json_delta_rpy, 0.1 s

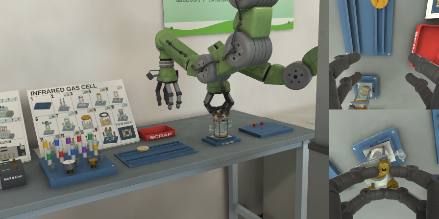R 483 43 128, 12 -5 -99, 37 93 0, 13, tips 18 -14 131, 18 15 131, -18 5 129, -18 -5 129. L 561 232 180, 0 0 -100, 100 -1 0, 74, tips 19 45 146, 18 -45 147, -18 -45 146, -18 45 146. Base. Camera -702 881 467, 87 -44 -21, -46 -89 -5

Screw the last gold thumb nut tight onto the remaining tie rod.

{"right": {"position": {"x": -0.9, "y": -1.5, "z": 0.1}, "rotation": {"roll": -0.5, "pitch": 0.0, "yaw": -7.0}, "grip": 0.00, "index": {"index_x": 0.0, "index_y": -1.1, "index_z": -0.9}, "middle": {"middle_x": 0.0, "middle_y": -1.0, "middle_z": -1.0}, "ring": {"ring_x": 0.0, "ring_y": 1.1, "ring_z": -1.0}}}
